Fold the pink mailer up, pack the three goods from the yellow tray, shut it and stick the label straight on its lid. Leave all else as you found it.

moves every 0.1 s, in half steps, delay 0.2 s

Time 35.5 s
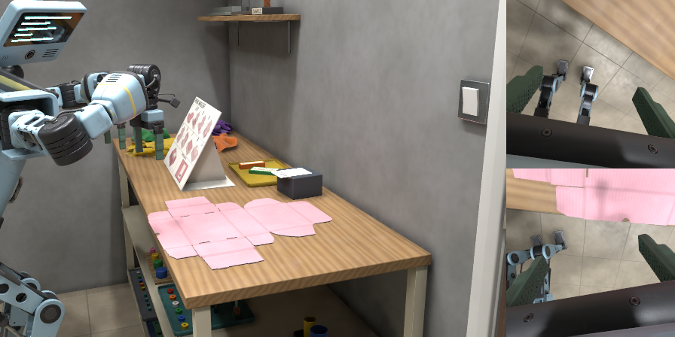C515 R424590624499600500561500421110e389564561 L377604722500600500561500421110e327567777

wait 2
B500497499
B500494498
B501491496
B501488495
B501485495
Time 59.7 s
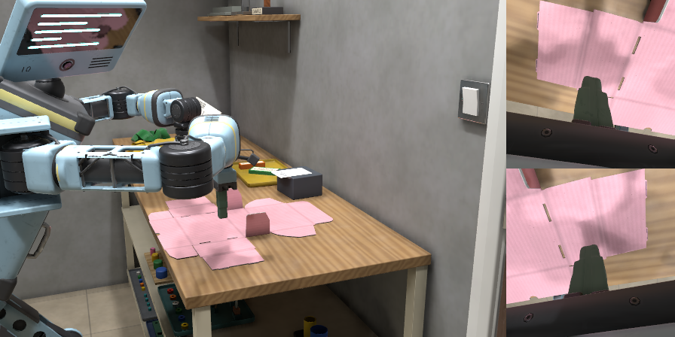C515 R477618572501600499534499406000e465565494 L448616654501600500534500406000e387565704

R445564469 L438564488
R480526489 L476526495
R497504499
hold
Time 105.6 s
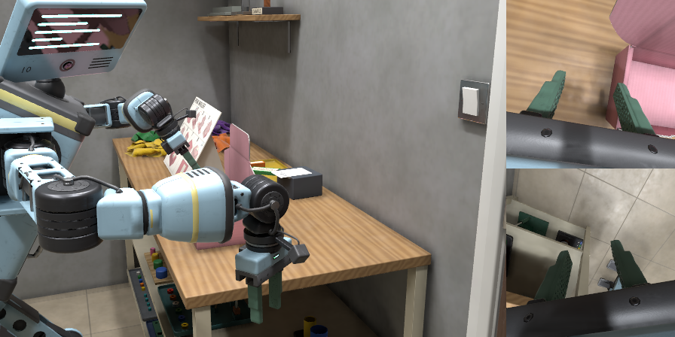C515 R501628468500600500440500420049e428567445 L455606648552585513525500403060e386573704

hold
hold
hold
hold
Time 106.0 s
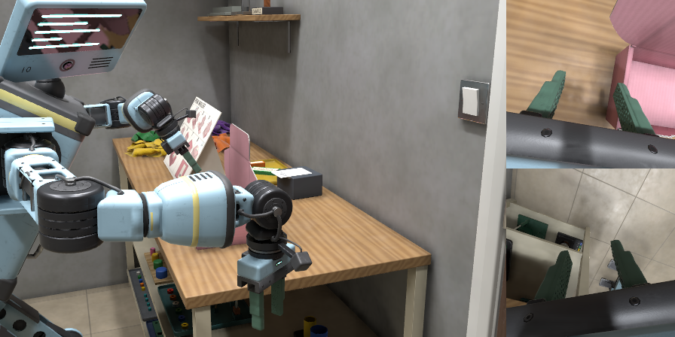C515 R501628467500600500439500421049e428568445 L455606648552585513525500403060e386573704

R501498502
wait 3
R500496500 L500496500
R500484500e500488500 L500484500e502512495
R503468501499500498500e498478501 L500468500502500499500e502514488
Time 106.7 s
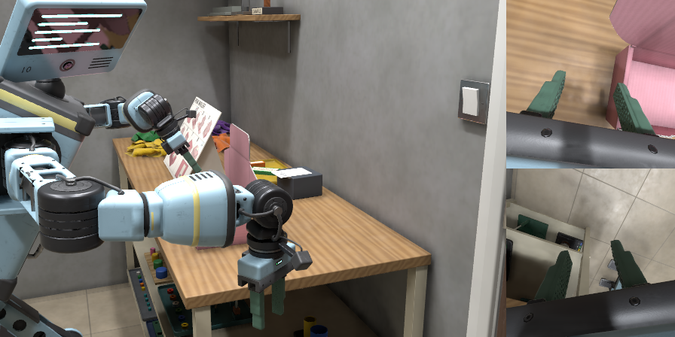C515 R502628467500600500439500421049e428568445 L455606648552585513525500403060e386573704

R503454501e498468501 L500454500e499500487
R500446500500500500500e498464501 L500444500e498486486
R500444500502500499500e498462501 L500444500499500498500e498482486
R500452500e498464501 L500452500e495478489
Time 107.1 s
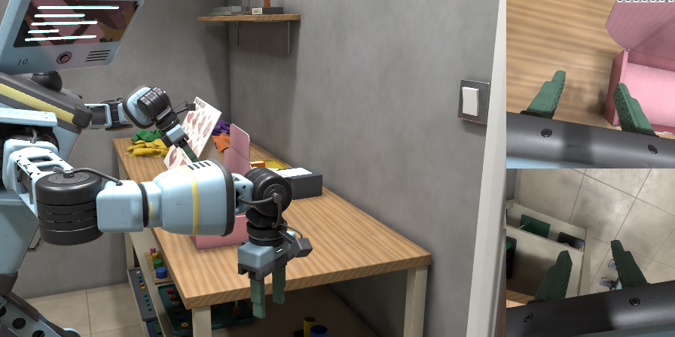C515 R502622467501600500439500421049e428563445 L455599648552584514525500403060e386574702

R500456500e498466501 L500458500e495476489
R500462500e499468503 L500460500e493474488
R500458500e497466503 L500458500e492472486
R500456500e497464503 L500456500e489468485
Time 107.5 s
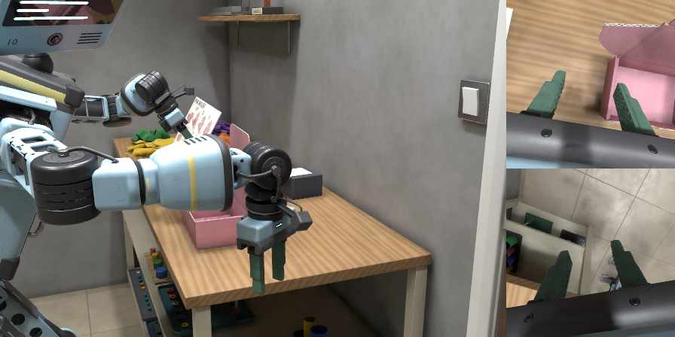C515 R502610467501600500439501421049e428555445 L455587648553584513525500403060e386569700

R500458500e498466505 L497460499e487470484
R499464498e499470507 L499464498e486474482
R497476499e498476510 L500476500501500502500e482482479
R497492499499500503500e500490511 L500494500499500503500e482496479
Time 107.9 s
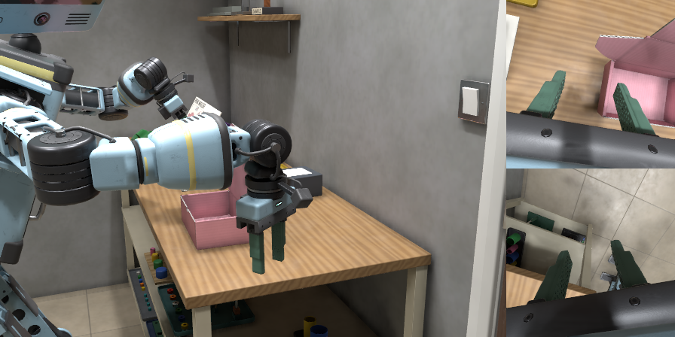C515 R502602468501600501439501421049e427548446 L455579648553584514525500403060e383563696

R498504501e501504508 L500506500499500503500e491510484
L500512500
hold
hold
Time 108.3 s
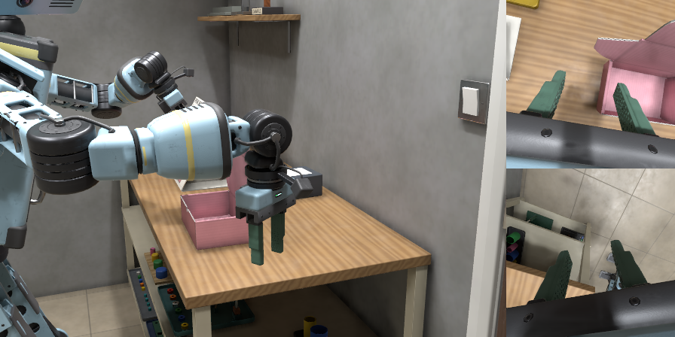C515 R502598467500600500439500421049e427546448 L455576648552585513525500403060e380561692

hold
hold
Re501486497
hold
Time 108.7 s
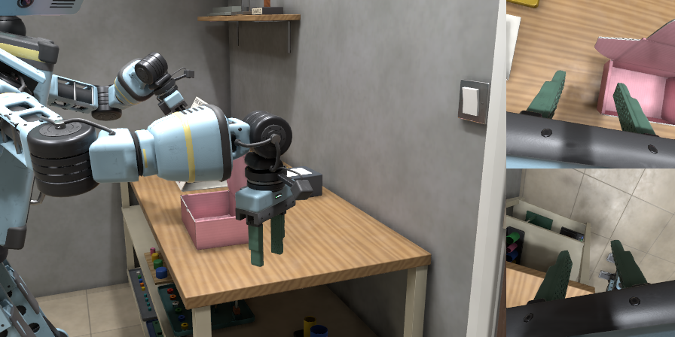C515 R502598467500600500439500421049e427546448 L455576648552585513525500403060e380562692

R500498500500500500500e501480497
Re502478499
hold
Re502482499
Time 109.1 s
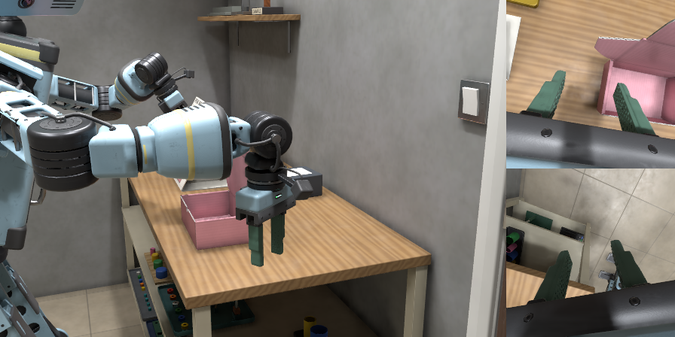C515 R502599467500600500439500421049e427543448 L455576648552585513525500403060e380562692

hold
R502496499e499480498
Re502480499
hold
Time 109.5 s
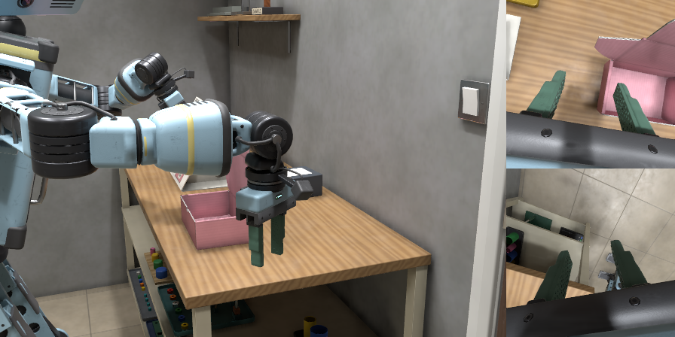C515 R502599467500600500439500421049e427540448 L455576648551585513525500403060e380562692

Re500484500
hold
Re501480502
hold
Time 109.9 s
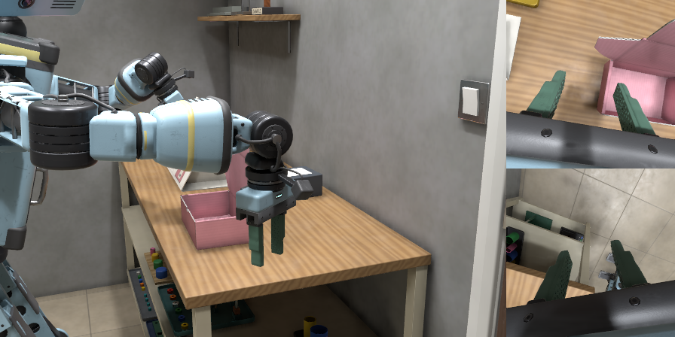C515 R502599467500600500439500421049e428536447 L455576648552585513525500403060e380562692

R503496501e501478502
Re501478502
hold
Re500492500
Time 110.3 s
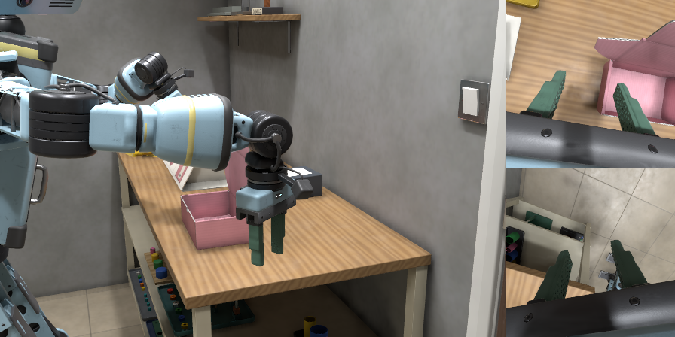C515 R502599467500600500439500421049e428532448 L455576648552585513525500403060e380562692

hold
hold
hold
hold
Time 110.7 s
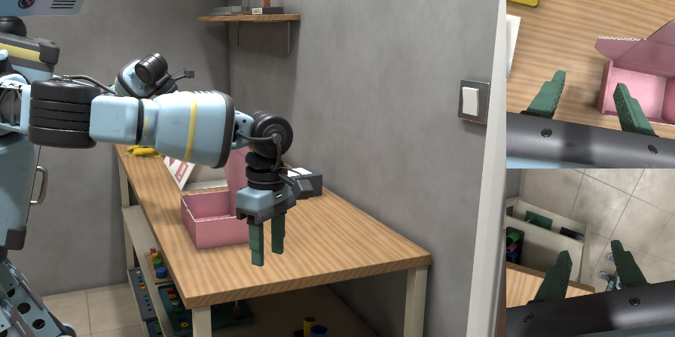C515 R502599467500600500439500421049e428530448 L455576648551585513525500403060e381563692

hold
B500501501
B502505505
B505510512
B507515518
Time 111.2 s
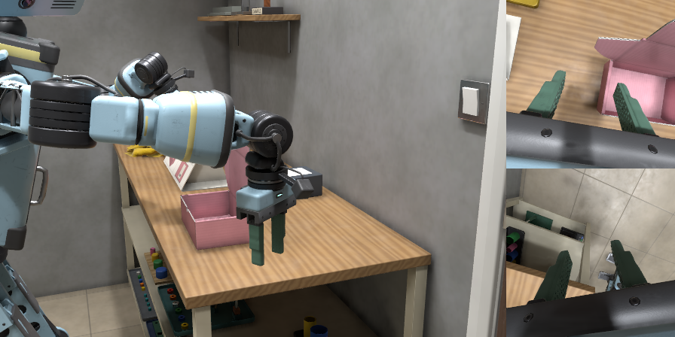C515 R502598467500600500439500421049e428530448 L455576648552585513525500403060e380562693

B509520524
B511525528
B513529533
B514532537
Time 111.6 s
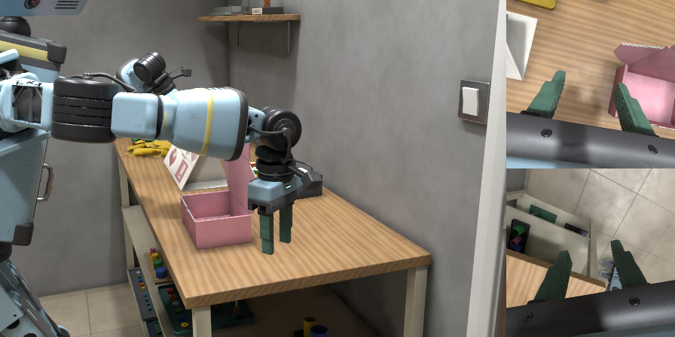C515 R507599482500600500443500418049e435530459 L451576660551585516530500405060e375562701

B515534540
B516536542
B516537543
B516538544
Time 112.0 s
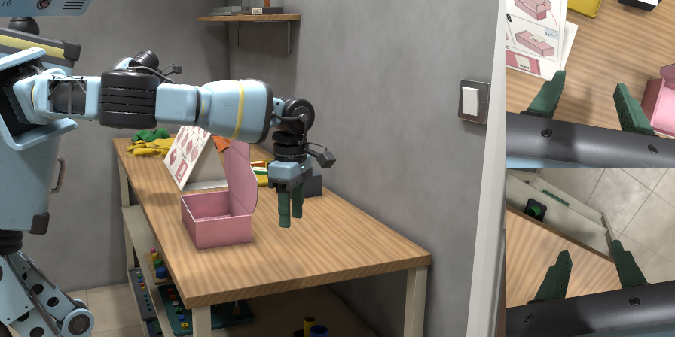C515 R516598515500600500452500412049e447530484 L441576686549585521540500408060e361562718

B516538544
B516537543
B515535541
B514533538
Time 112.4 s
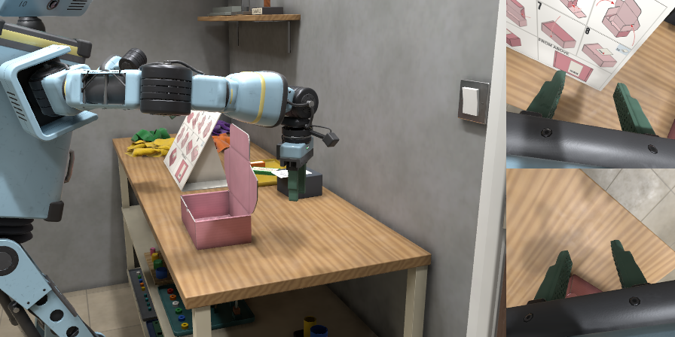C515 R522598555500600500464500407049e457530516 L425576715546585528552500414060e341562736

B513530535
B512526530
B510522526
B508517521
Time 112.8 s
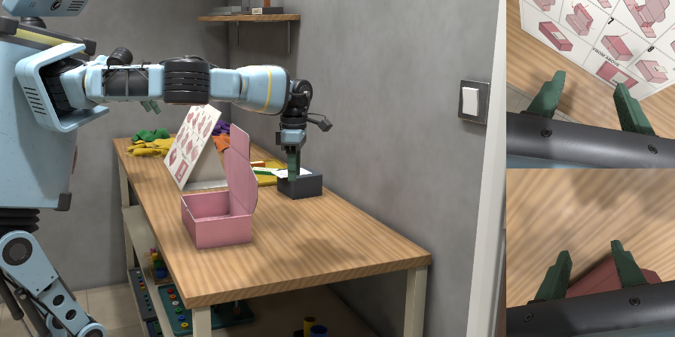C515 R523598588500600500474500403049e463530545 L410576737543585532560500420060e322562750

B506513516
B504508509
B502503504
B505504507
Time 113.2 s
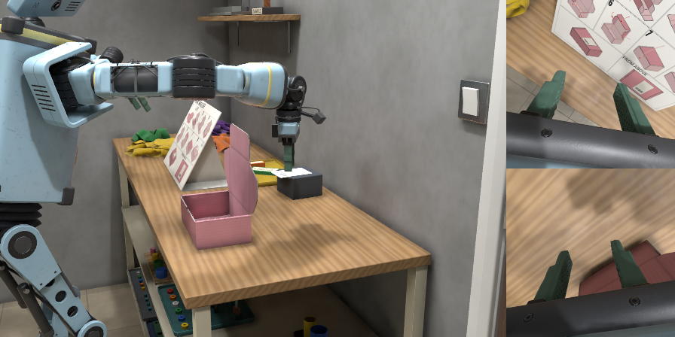C515 R521598612500600500482500402049e465530561 L397576752540585535566500425060e311562757

B513510517
B522517530
B530524541
B536529550
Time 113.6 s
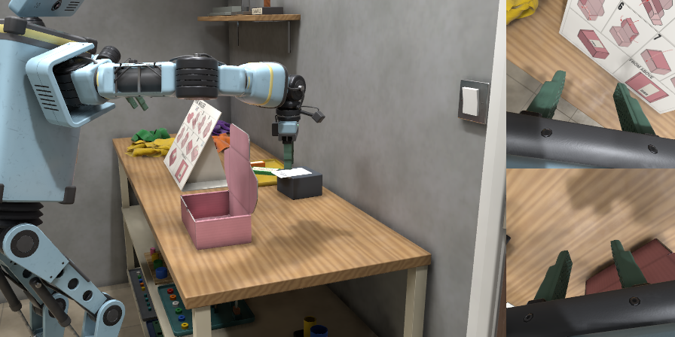C515 R522599617500600500483500401049e467530568 L395575754539584536568500426060e308562760

B541533557
B544536562
B545538564
B545537563
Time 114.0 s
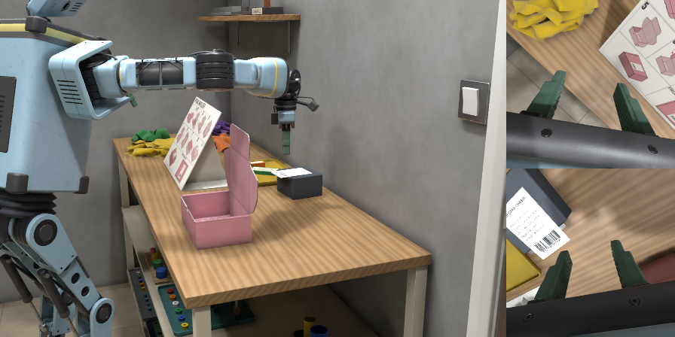C515 R522598666500600500499500400049e475530607 L376576782533584542578500438060e290562773

B543536561
B539533556
B534528549
B528522540
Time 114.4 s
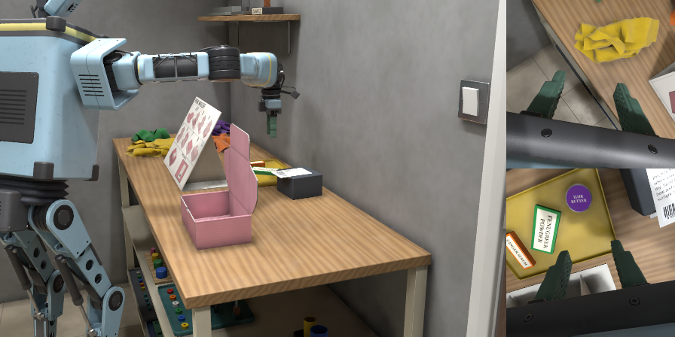C515 R513598726500600500518500402049e478530658 L347576813525585547589500454060e264562787

B521516529
B513510518
hold
hold
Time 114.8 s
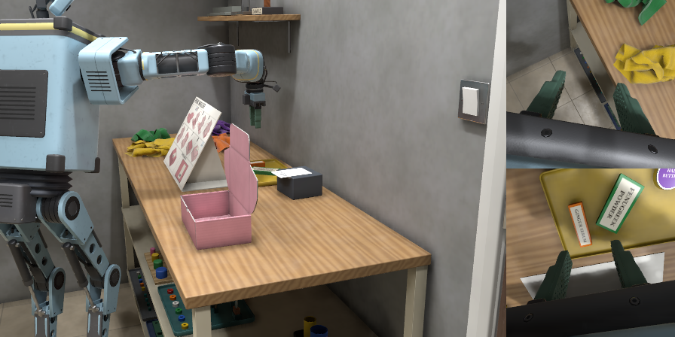C515 R500598764500600499530499405049e474530692 L325576829519585550594500465060e246562793

hold
hold
hold
hold
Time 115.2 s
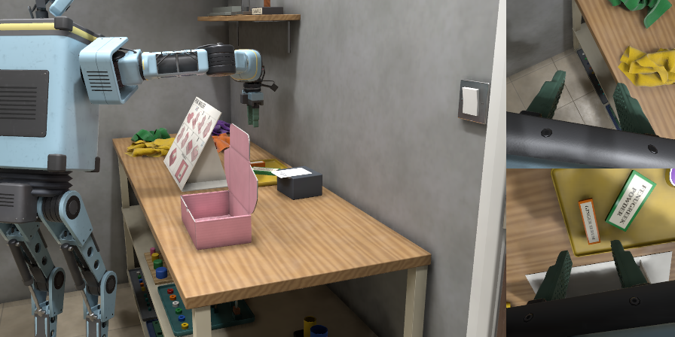C515 R499598766500600500531500405049e473530695 L323576830518585550594500466060e245562794

hold
hold
R497544499
R494588501500502500497
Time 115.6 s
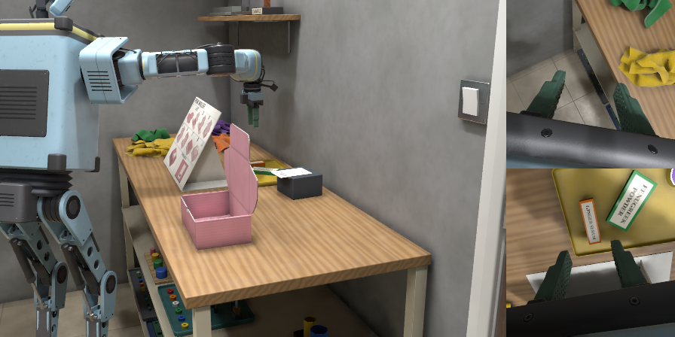C515 R499598766500600500531500405049e473530695 L323576830518585550594500466060e245562794

R494608501
R494604502
R496604500502502499500e496524530
R496600502e494526535
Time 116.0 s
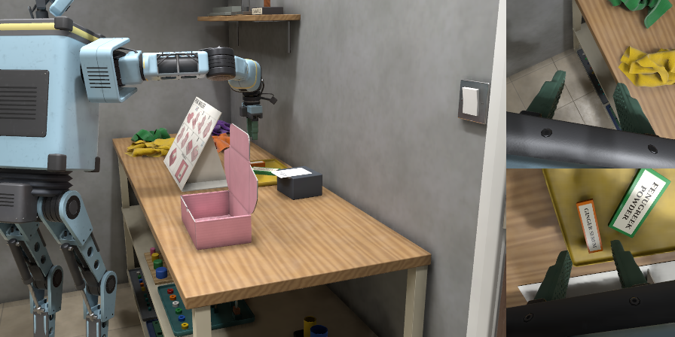C515 R498613766500600499530499405049e473534698 L323576830518585550594500466060e245562794

R498578501e494524531
R500552500
R500528500
R500518500500500500473
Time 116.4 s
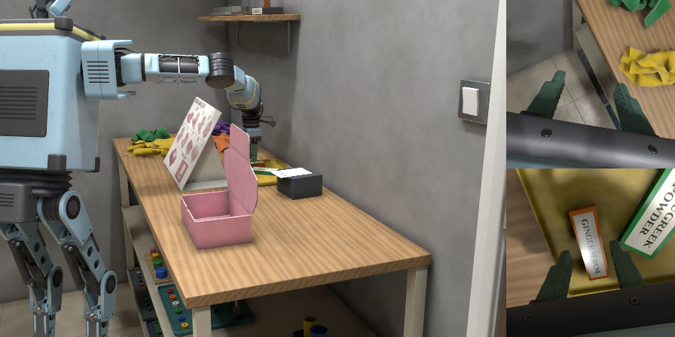C515 R497634766500600500529500404046e472539705 L323576830518585550594500466060e245563794

R500510500
R500506500
R500506500
hold
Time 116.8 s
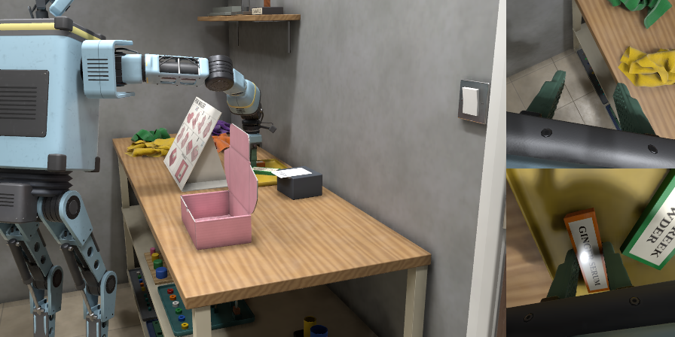C515 R497638766500600500529500404029e471541707 L323576830518585550594500466060e245562794

hold
R500504500
R500492500
R500474500
R500440500
R499414498
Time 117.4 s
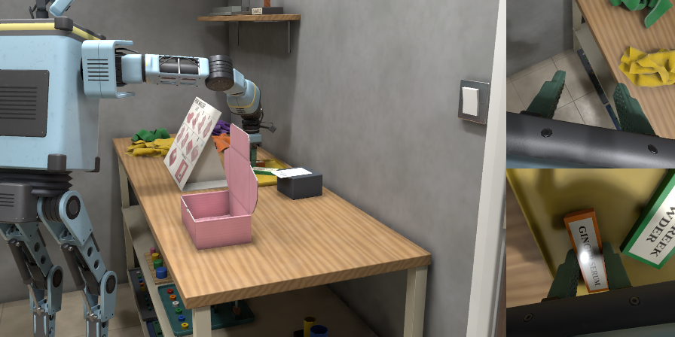C515 R497638766500600500529500404029e471541707 L323576830518585550594500466060e245563794

R499402498
R499402498
R500404500e502472475
R500410500e502474484
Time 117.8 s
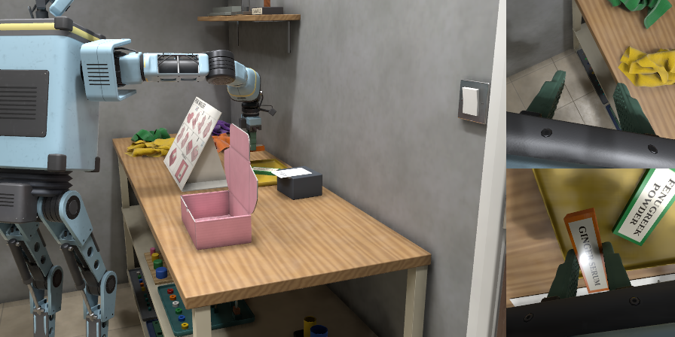C515 R497619766500600500529500404029e473536699 L323576830518585550594500466060e245562794

R500442500
hold
hold
hold
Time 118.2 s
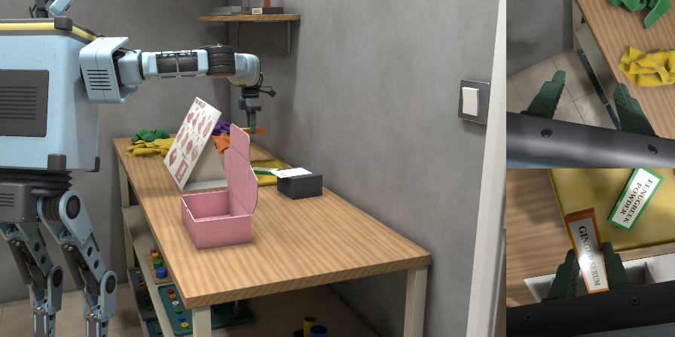C515 R497604766500600500529500404029e473531695 L323576830518585550594500466060e245562794

B500500499
B500500492
B500500479
R501500497 B500500463
